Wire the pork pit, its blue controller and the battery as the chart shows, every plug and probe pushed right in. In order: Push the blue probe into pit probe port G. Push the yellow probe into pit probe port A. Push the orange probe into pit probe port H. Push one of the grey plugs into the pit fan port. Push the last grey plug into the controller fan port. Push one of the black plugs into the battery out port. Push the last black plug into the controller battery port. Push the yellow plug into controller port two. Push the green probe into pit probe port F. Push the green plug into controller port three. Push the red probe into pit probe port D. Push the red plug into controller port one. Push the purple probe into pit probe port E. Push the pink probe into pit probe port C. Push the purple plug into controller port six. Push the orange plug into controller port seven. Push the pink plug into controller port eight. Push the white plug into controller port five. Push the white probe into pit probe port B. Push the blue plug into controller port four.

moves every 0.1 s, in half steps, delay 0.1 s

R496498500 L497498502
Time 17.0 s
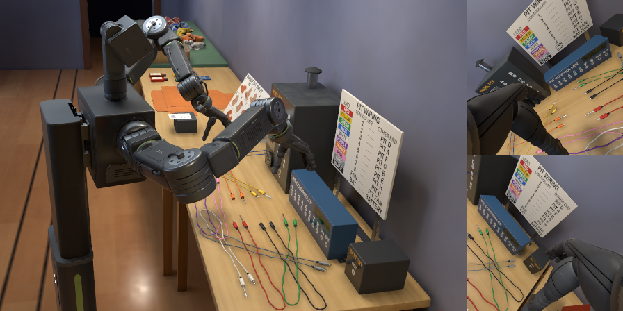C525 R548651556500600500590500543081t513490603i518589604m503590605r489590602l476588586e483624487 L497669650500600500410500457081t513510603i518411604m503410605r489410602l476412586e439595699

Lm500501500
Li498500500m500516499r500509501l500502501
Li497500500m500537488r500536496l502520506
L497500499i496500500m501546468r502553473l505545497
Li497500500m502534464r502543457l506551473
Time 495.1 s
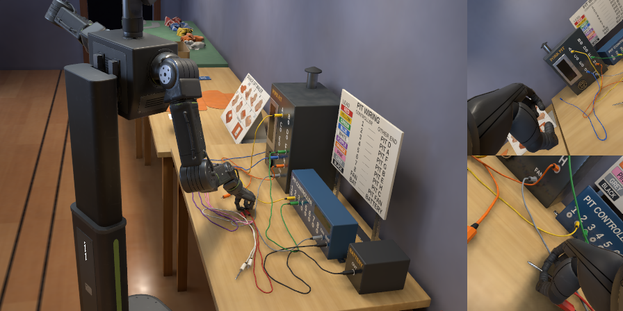C525 R525751666499600500595501530000t515532590i516543591m506538553r492535548l482534543e483679592 L440662766533594508408534479013t514478590i514442592m505463562r492466555l482467550e341591747

R486500553t501504498i501496498l500501500
R486500553t501503499i501497499m500500502r500500501l500500501
R486500546
R491500536m500499503r500500502l501499502
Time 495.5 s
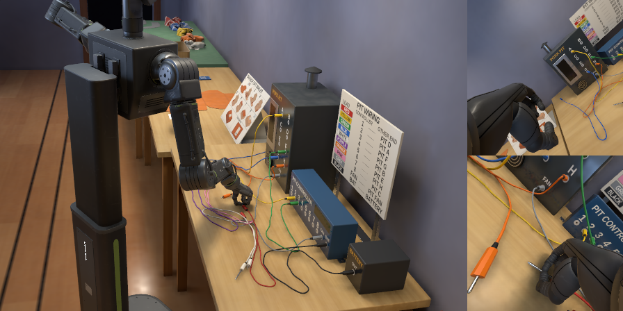C525 R523751675499600500595501530000t515532590i517543591m506538554r491535548l482535543e482681600 L439662766533594508408534479013t514478590i514442592m505463562r492466555l482467550e341591747

R494500520
hold
hold
hold
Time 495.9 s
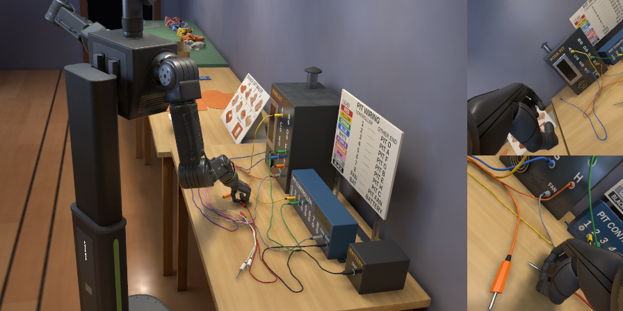C525 R521751679499600500595501530000t515532590i517543591m506537556r491535550l482534545e481682602 L439663766533594508408534479013t514478590i514442592m505463562r492466555l482467550e341591747

hold
Rt500502499i500498499
Rt499500500i500499500
Rt500499500i500501500
Rt500498500i500502500
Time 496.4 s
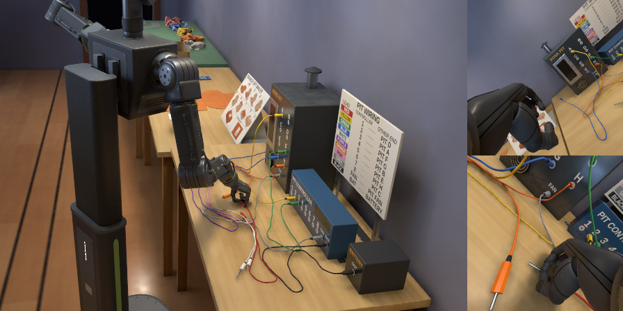C525 R521751679499600500595501530000t514531590i517544592m506537556r491535550l482534545e481682602 L439663766533594508408534479013t514478590i514442592m505463562r492466555l482467550e341591747

hold
hold
Rt501495500i500506500m500500501r500500501
Rt500495500i499507500m500500503r500499502l500499502
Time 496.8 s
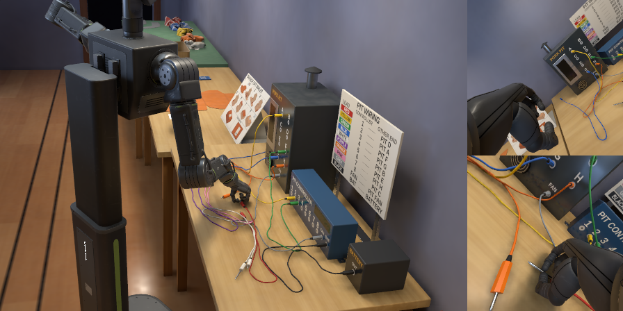C525 R521751679499600500595501530000t514530590i517546592m506537556r491535550l482534545e481682602 L440663766533594508408534479013t514478590i514442592m505463562r492466555l482467550e341591747

Rt500497500m500500504r500498503
Rt500500501i499502500m500500504r500498503l500499502
Rt500497501i499504500
Rt500497500i499504500m500500502r500500502l500500501
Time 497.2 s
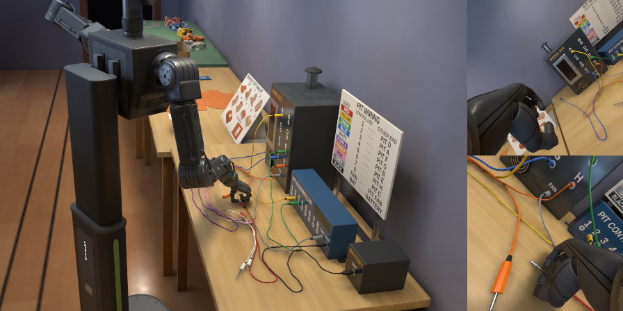C525 R521751679499600500595501530006t515526590i516552592m505537561r492533553l482533547e481682602 L440663766533594508408534479013t514478590i514442592m505463562r492466555l482467550e341591747

R501494495505500501500t500496500i499505500l500500501
R503486486514500503500l500500501
R508474474523502507500r500501501l501500501
R509464464531502509500l501500501e512476427
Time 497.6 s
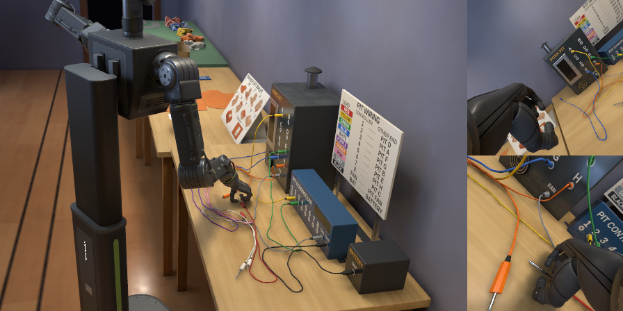C525 R522750678498600504595500530013t515522591i514558592m505537562r492533555l482532548e481681598 L440663767533594507408534479013t514478590i514442592m505463562r492466555l482467550e341591747

R513462452538502512500r500500501l500500501
R516466441542502512500
R519474435543502513500
R520478429543502513500
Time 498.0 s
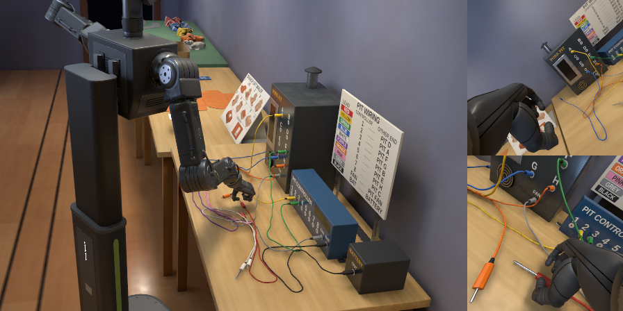C525 R524744672492597525596500529013t515521591i514558592m505537562r492534556l482532550e483675584 L440662766533594508408534479013t514478590i514442592m505463562r492466555l482467550e341591747

R520480432540502511500
R516484441534502510500
R510488459525502506500
hold
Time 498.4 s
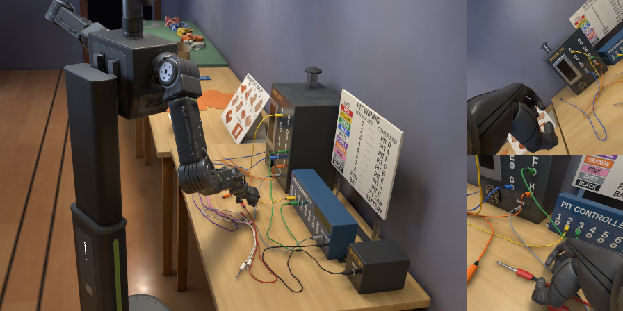C525 R527741662486588545596501528013t515521591i514558592m505537562r492534556l482532550e484669573 L440662766533594508408534479013t514478590i514442592m505463562r492466555l482467550e341591747

hold
hold
hold
hold
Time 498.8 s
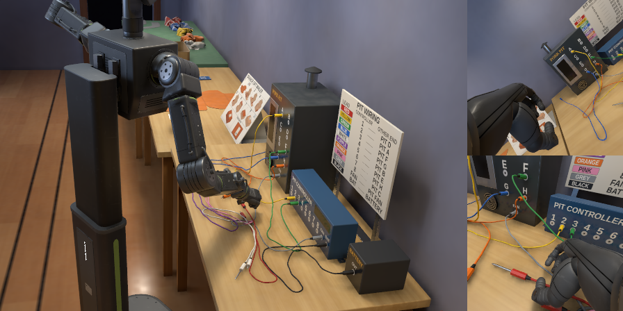C525 R527740660486586548596500528013t515521591i514558592m505537562r492534556l482532550e483668572 L440662766533594508408534479013t514478590i514442592m505463562r492466555l482467550e341591747

R512500500
R524500504
R535500507
R536500509
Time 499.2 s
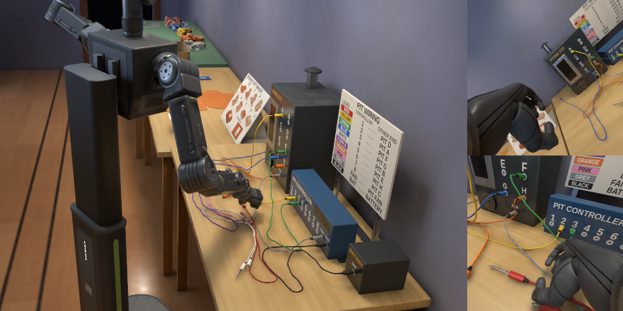C525 R530741661486586548596500528013t515521591i514558592m505537562r492534556l482532550e486668573 L439662766533594508408534479013t514478590i514442592m505463562r492466555l482467550e341591747

R526498508
hold
R504498500
hold
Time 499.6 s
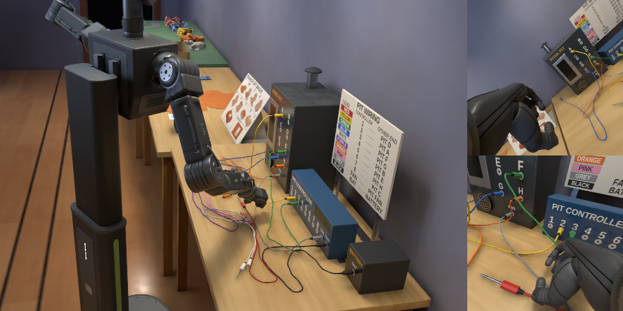C525 R533740662486586548596500528013t515521591i514558592m505537562r492534556l482532550e489668574 L440662766533594508408534479013t514478590i514442592m505463562r492466555l482467550e341591747

hold
hold
R487508510497500499500
R474518523495500499500
R457532540489500497500e470536539
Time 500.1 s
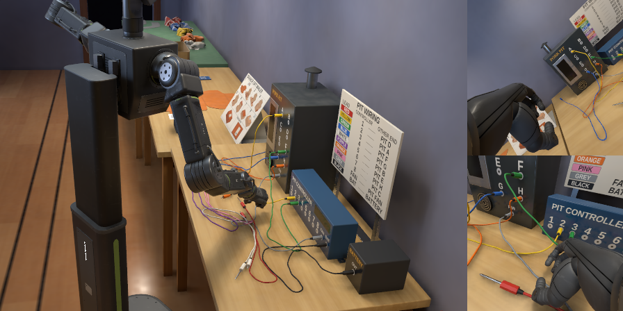C525 R533741663486587548596500528013t515521591i514558592m505537562r492534556l482532550e487669576 L440662766533594508408534479013t514478590i514442592m505463562r492466555l482467550e341591747

R449542547488500496500e461542552
R457542540488500496500
R470538528
R486532511
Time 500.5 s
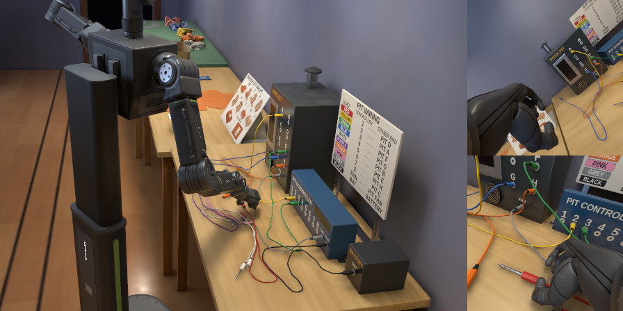C525 R526748670488590542596500528013t515521591i514558592m505537562r492534556l482532550e482675583 L439662766533594508408534479013t514478590i514442592m505463562r492466555l482467550e341591747

R495528503
R499524498
R501518497
Rt499500500
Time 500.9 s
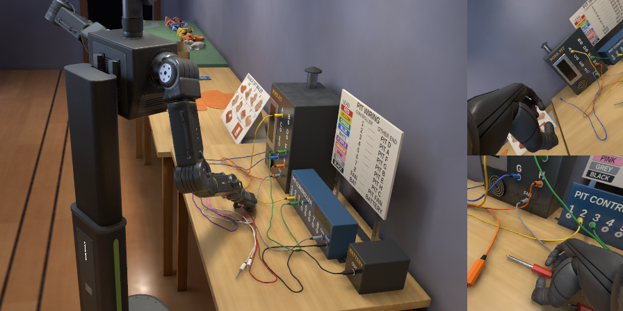C525 R524751671488590542596500528013t515521590i515557591m505537562r492534556l482532550e481677586 L439662766533594508408534479013t514478590i514442592m505463562r492466555l482467550e341591747

hold
R501514497t498499501i499500501
hold
Ri499500502m499500501
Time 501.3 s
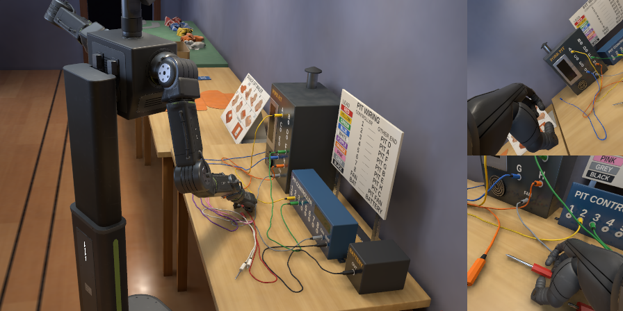C525 R524752671488590541596500528013t515521589i515557590m506537562r492534556l482532550e481677586 L439662766533594508408534479013t514478590i514442592m505463562r492466555l482467550e341592747

Rt497499502
R500510496t499504501i500496501m500500501
R498504497
R498500497i500496501
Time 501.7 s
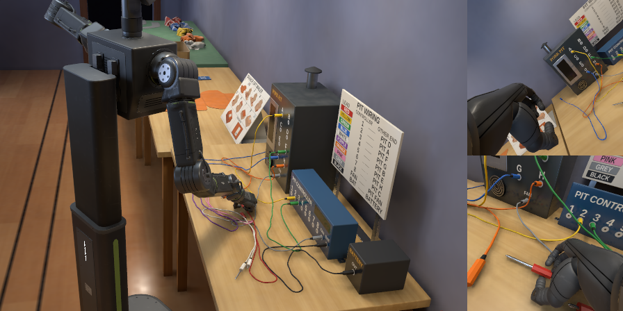C525 R524752671488590541596500528012t516522590i515556591m505537562r492534556l482532550e481677585 L439662766533594508408534479013t514478590i514442592m505463562r492466555l482467550e341592747

Rt499504501i500496501
Ri500496501
Ri500495500
Rt499503500i500495500
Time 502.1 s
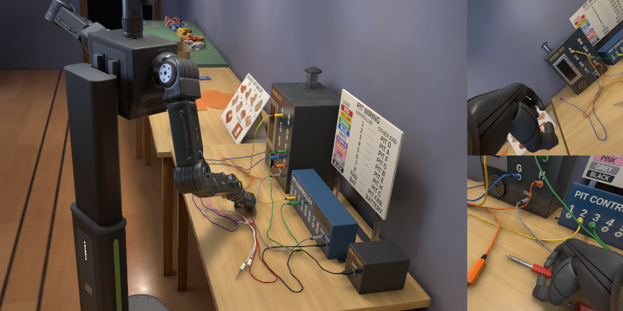C525 R524751671488590541596500528006t515526591i515551592m505536562r492534556l482532550e480677585 L440662766533594508408534479013t514478590i514442592m505463562r492466555l482467550e341591747

Ri500495500
Rt499500499i500499499
Rt500502498i501497497m500500498r500500498l501501499
Rt500503498i501496497m500500497l501501498
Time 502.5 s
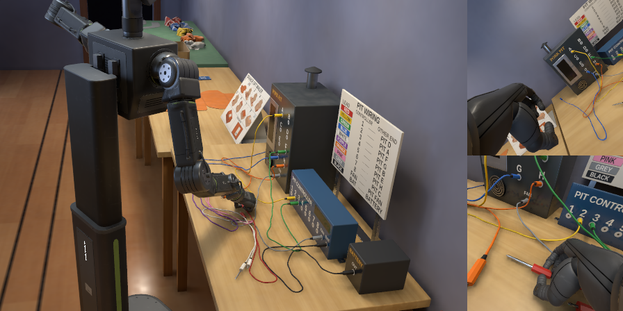C525 R524751671488590541596500528004t515526590i515549592m505536562r492534556l482532550e480677585 L439662766533594508408534479013t514478590i514442592m505463562r492466555l482467550e341591747

R501500497t500505498i501495498r500500497
Rt499503499i500497499m500500497l500500498
Rt499502500i500498500r500500498l500500498
Rt500502500m500500497r500500498
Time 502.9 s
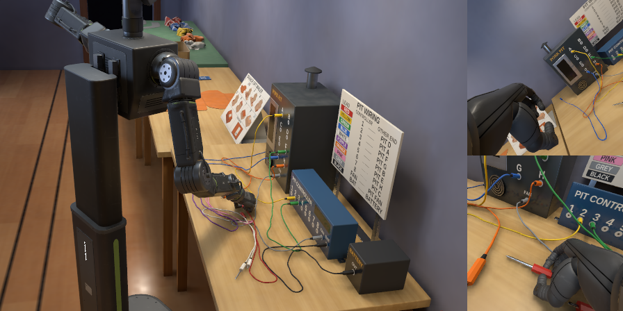C525 R524751671488590541596500528003t515526590i515548591m505537558r492534553l482533547e480677585 L439662766533594508408534479013t514478590i514442592m505463562r492466555l482467550e341591747

Rr500501498
Rt500503499i501497499
R501498497t500506498i501494497l500501499
R501492497t500508497i501493496m500501498r500501498
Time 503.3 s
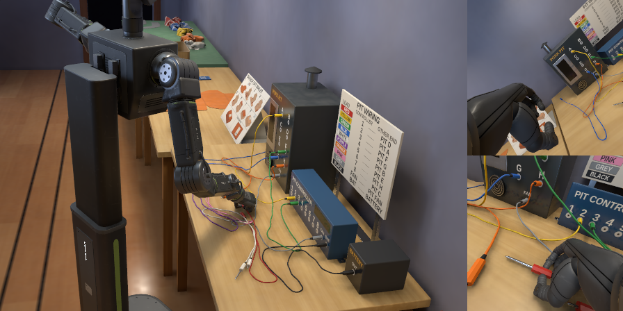C525 R524751671488590541596500528003t515527590i516548591m505537556r492534551l482534546e480677585 L439662766533594508408534479013t514478590i514442592m505463562r492466555l482467550e341591747

R502486499l500501498
R500480500t501508497i502492496m500500498r500501498
R499480498m500500498r500501498l500501498
R499484498
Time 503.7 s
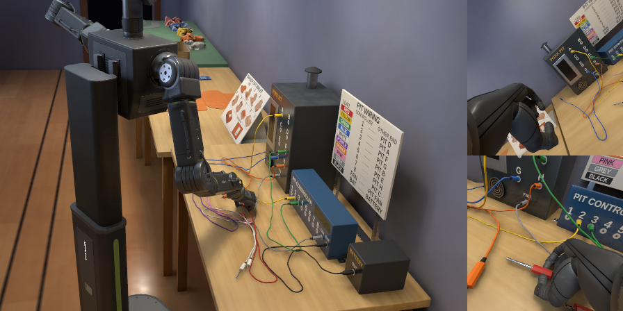C525 R524749671488590541596500528002t514527590i517547591m505537554r492536548l482535544e481676584 L440662766533594508408534479013t514478590i514442592m505463562r492466555l482467550e341591747

R499490498
hold
hold
hold
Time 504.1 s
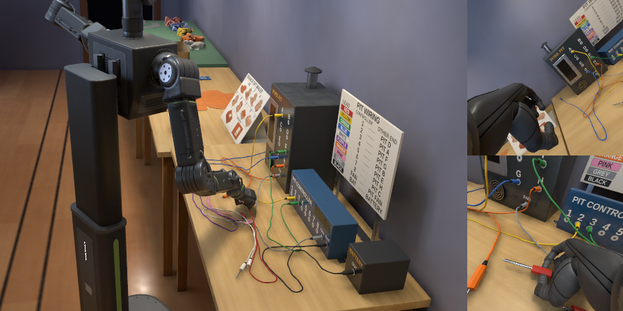C525 R524748671488590541596500528003t514527590i517547591m505537553r492536547l482535543e481676583 L440662766533594508408534479013t514478590i514442592m505463562r492466555l482467550e341591747

R499492498502502503500
R496482498504504507500
R496466498508510514500
R495452496512514521500
R498440497518520529500
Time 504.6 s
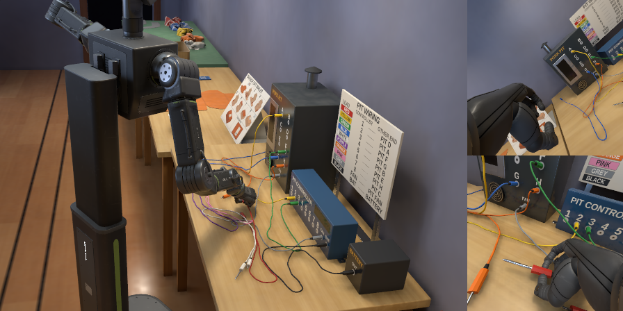C525 R524744671485589544597504525003t514527590i517547591m505537553r492536547l482535543e482674581 L440662766533594508408534479013t514478590i514442592m505463562r492466555l482467550e341591747

R501432497522524533500t502508496e524476467
R507428500526528538500t503510495i500491495e528474469
R513426502526530543500t503511495i501490494
R519424507527534549500t502513494i501488493
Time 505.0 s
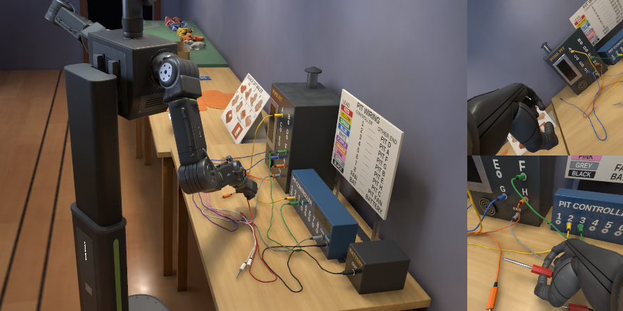C525 R524733671476579557597520512002t515527590i516547591m505537553r492536547l482535543e486670576 L440662766533594508408534479013t514478590i514442592m505463562r492466555l482467550e341591747

R523422514527536552500t502514493i503487492
R524424520528538553500t502516492i503486491
R524426528526538554500i503485490
R525428537526540554500
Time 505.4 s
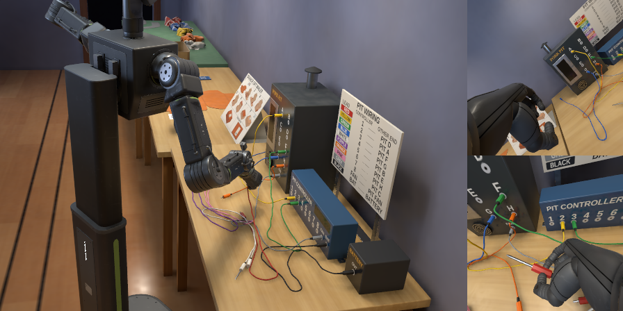C525 R528720674470561574588547498002t516528590i516547591m505537553r492536547l482535543e490668575 L440662766533594508408534479013t514478590i514442592m505463562r492466555l482467550e341591747

R524428544525542553500
R522428555524542551500
R520428563526544550500
R516428572527544549500t501516491i503484490e495538573
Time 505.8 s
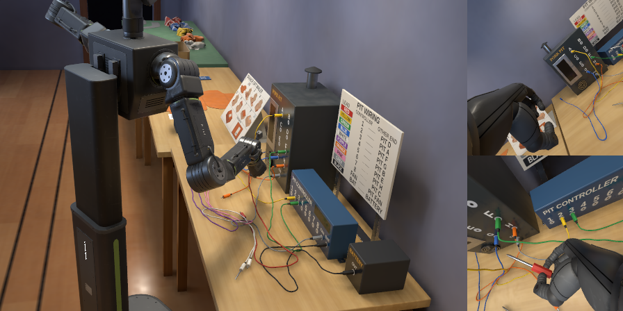C525 R532708682474541588568572487002t516528590i516547591m505537553r492536547l482535543e490673582 L440662766533594508408534479013t514478590i514442592m505463562r492466555l482467550e341591747

R513432576526546547500
R512438577528546546500
R512448574527548544500
R514462566527550544500
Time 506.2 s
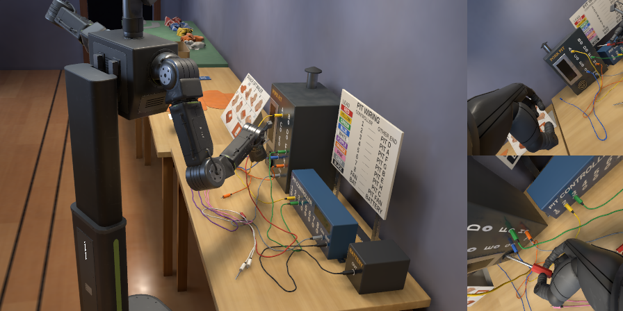C525 R535696696490521597542590485002t515528590i516547592m505537553r492536547l482535543e487679596 L440662766533594508408534479013t514478590i514442592m505463562r492466555l482467550e341591747

R516476558526550543500
R521490546523550542500
R525500537523548538500
R523508523519540531500
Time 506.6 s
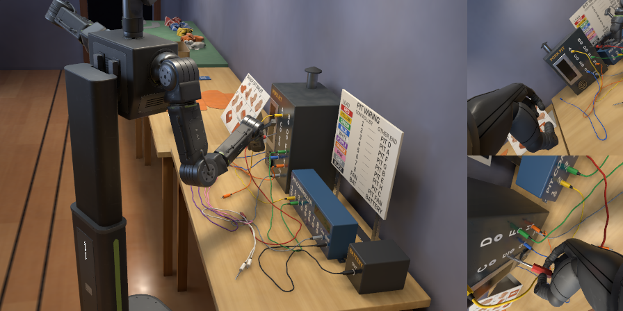C525 R539692705514507599515598491002t515528590i516547592m505537553r492536547l482535543e481683610 L440662766533594508408534479013t514478590i514442592m505463562r492466555l482467550e341591746

R520510514514530522500
hold
Rt501513494i502487493
R502500499501504502500t500508497i501492496r499501499
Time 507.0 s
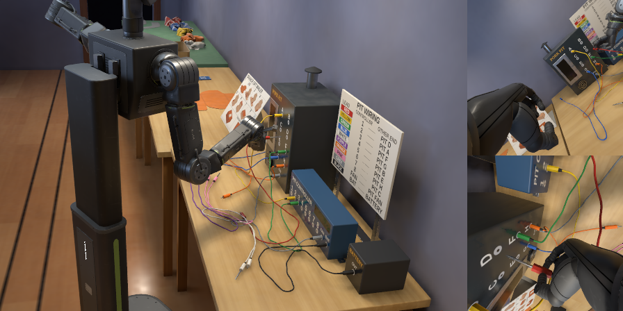C525 R542693708529503596501600496002t515528590i516547592m505537553r492536547l482535543e477684615 L440663766533594508408534479013t514478590i514442592m505463562r492466555l482467550e341591746

hold
Ri501491495
Ri502491495
hold
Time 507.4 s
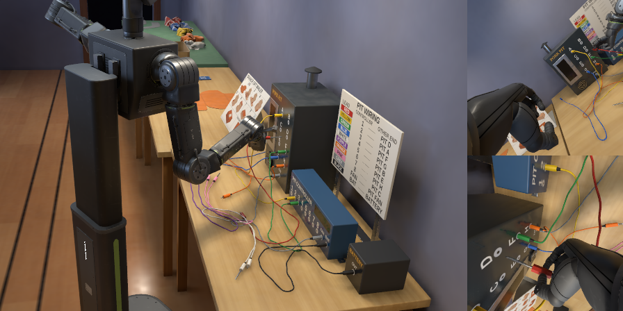C525 R542693708530503595501600497002t515528591i515547592m505537553r491537547l482536543e477684616 L440662766533594508408534479013t514478590i514442592m505463562r492466555l482467550e341591746

R503500498499498503500
R509500499499494505500
R514502501498490508500e541492494
R519500500499486510500e554488488
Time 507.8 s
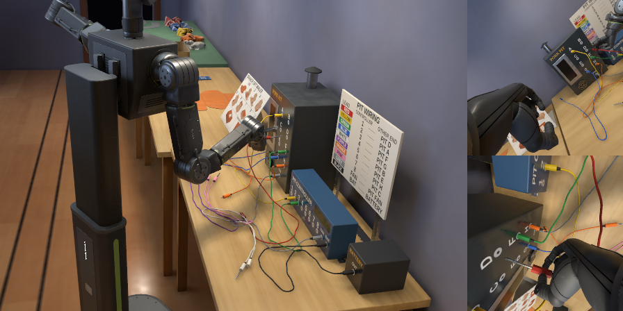C525 R543693709529504596499600496002t515528591i516548592m505537553r491537547l482536543e480684616 L439662766533594508408534479013t514478590i514442592m505463562r492466555l482467550e341591746

R516500500498488508500e549488489
hold
hold
hold
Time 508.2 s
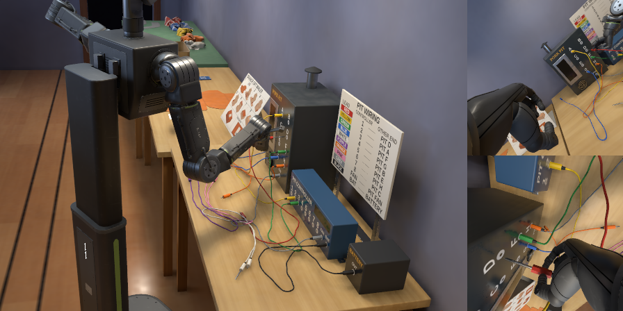C525 R545694709523506597495600495002t515528591i516548592m505537553r491537547l482536543e486682615 L440662766533594508408534479013t514478590i514442592m505463562r492466555l482467550e341591746

hold
R501498497
hold
R502498496
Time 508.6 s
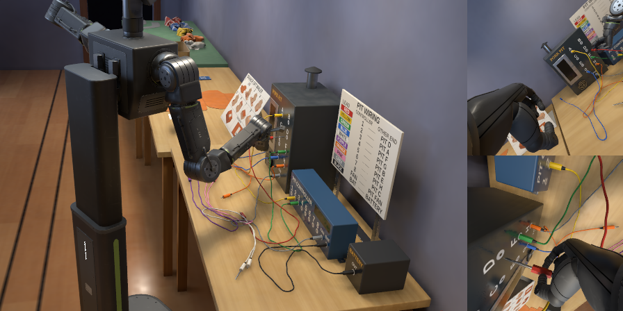C525 R545694709522506597495600495002t515528591i516548592m505537553r491537547l482536543e486682615 L439662766533594508408534479013t514478590i514442592m505463562r492466555l482467550e341591746

hold
hold
hold
R501498497500500504500
R501498497500500507500
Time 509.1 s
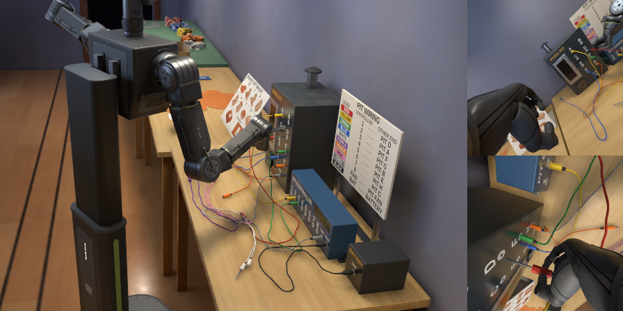C525 R545694709522506597495600495002t515528591i516548592m505537553r491537547l482536543e486682615 L440662766533594508408534479013t514478590i514442592m505463562r492466555l482467550e341591746

R501498497498502508500
R501498497498502508500
hold
hold
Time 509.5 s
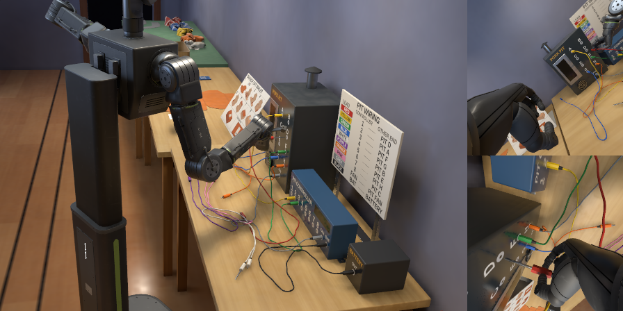C525 R546694709523508597490599494002t515528591i516548592m505537553r491537547l482536543e487682615 L440662766533594508408534479013t514478590i514442592m505463562r492466555l482467550e341591746

hold
hold
hold
R498500497
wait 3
R500498500
R503500501
R504500502499498503500
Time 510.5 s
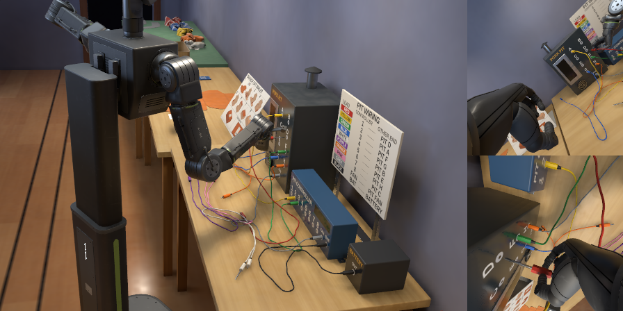C525 R545694709523508597490599494002t515528591i516548592m505537553r491537547l482536543e487682616 L440662766533594508408534479013t514478590i514442592m505463562r492466555l482467550e341591746

R507500503
R508500502
R510500501
R509498499
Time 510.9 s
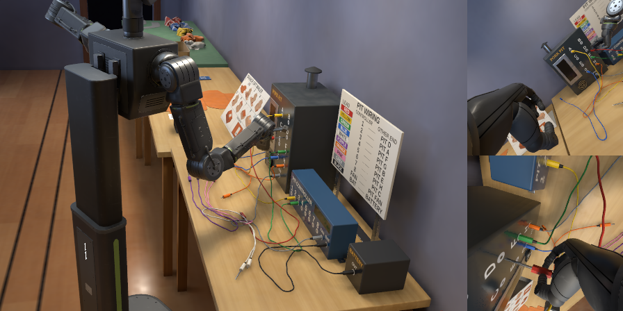C525 R547694710522509597489599493002t515528591i516548592m505537553r491537547l482536543e488682617 L440662766533594508408534479013t514478590i514442592m505463562r492466555l482467550e341591746

R506498499
hold
Rt501510495i501489494
Rt502512494i502488492
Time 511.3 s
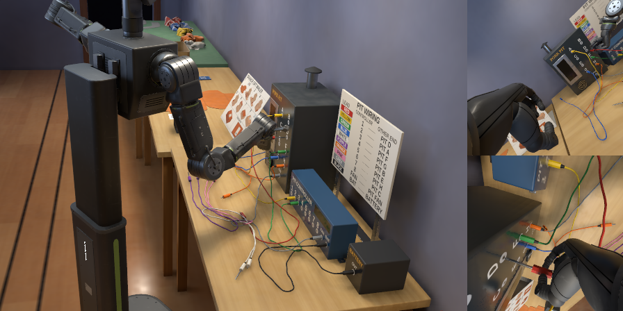C525 R547694710522509597489599493002t514528590i517547592m505537553r491537547l482536543e489682617 L439662766533594508408534479013t514478590i514442592m505463562r492466555l482467550e341591746

Rt502514493i502486491
R503500498t502515492i502485490
Rt503517491i504484489
R501500497i504483489
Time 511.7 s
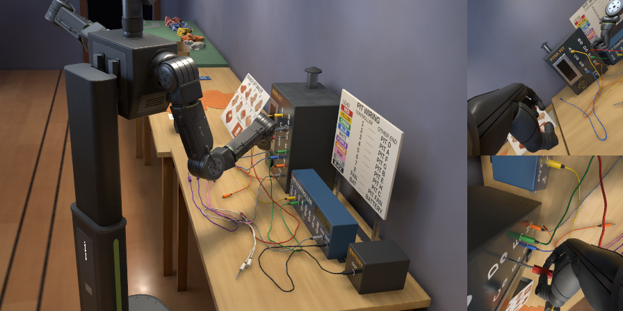C525 R547694710522509597489599493002t514528590i516547592m505537553r491537547l482536543e489682617 L439662766533594508408534479013t514478590i514442592m505463562r492466555l482467550e341591746

R495500496
R491500494
R487500494t503516492i503485491
R487498494t502511495i502490494
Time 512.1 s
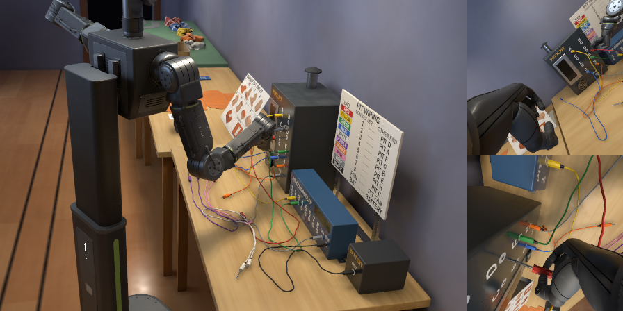C525 R546694710522509597489599493002t514528590i515547592m505537553r491537547l482536543e488682617 L440663766533594507408534479013t514478590i514442592m505463562r492466555l482467550e341591746

Rt502509496i502491495
hold
hold
Rt501509496
hold
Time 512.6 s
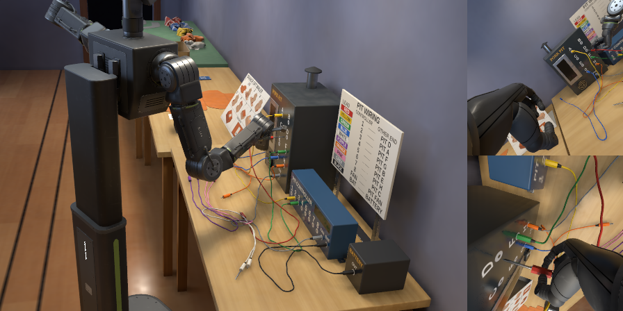C525 R545694710522509597489599493002t514528591i517547592m505537553r491537547l482536543e487682616 L440662766533594508408534479013t514478590i514442592m505463562r492466555l482467550e341591746

hold
R502498496
R503500498499500503500
R508500498499500505500
